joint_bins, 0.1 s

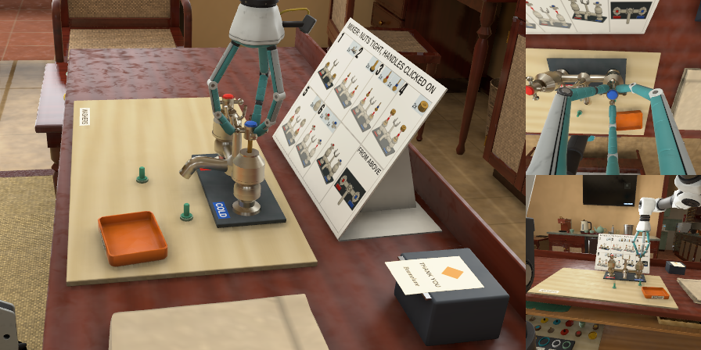R joints 68 45 -64 56 -108 89 -48, 650 -380 172, 0 0 -100, -57 -82 0, 29, tips 0 -15 199, 11 6 199, -31 16 199. Torso joints 436. Base. Camera 297 -1375 626, 31 83 -45, 94 -33 6

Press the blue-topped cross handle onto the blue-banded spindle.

127 128 128 128 128 127 128 20 128 128 128 128 128 128 128 128 128 128 128 128 128
